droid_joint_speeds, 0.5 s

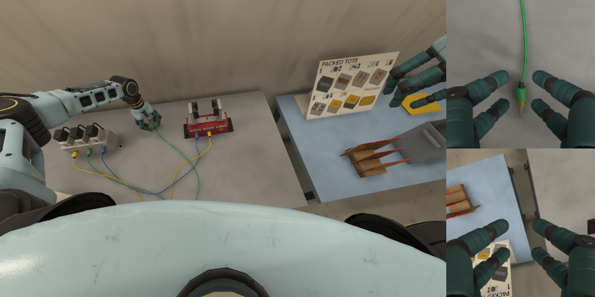R joints 143 78 -116 111 -70 110 125, 380 -360 1269, 0 0 -100, 0 100 0, 24, tips 19 -20 131, 19 20 131, -19 20 131, -19 -20 131. L joints 74 53 -103 69 93 -64 -27, 508 379 900, -4 -4 -100, -74 67 0, 24, tips 19 20 131, 19 -20 131, -19 -21 131, -19 21 131. Torso joints 830. Base. Camera 115 4 1508, 43 3 -90, 7 -100 0

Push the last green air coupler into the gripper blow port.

[0.00, 0.00, 0.00, 0.00, 0.00, 0.00, 0.00, 0.78, 0.000, 0.000, 0.000, 0.000, 0.000, 0.000, 0.000, 0.000, 0.000, 0.000, 0.000, 0.000, -0.09, -0.09, -0.04, -0.14, 0.04, 0.13, -0.05, 0.78, 0.000, 0.000, 0.000, 0.000, 0.000, 0.000, 0.000, 0.000, 0.000, 0.000, 0.000, 0.000, -0.001, 0.000, 0.000, 0.000]
